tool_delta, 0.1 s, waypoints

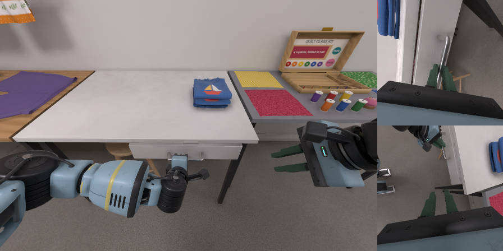R 220 298 200, -34 86 39, 1 -42 91, 22. L -15 490 338, 14 52 84, -2 85 -52, 12. Base. Head 0 42. Camera 1200, 0 67 74, 100 0 0

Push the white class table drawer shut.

R501500500500500500500 L501497502500501500497 B500499500
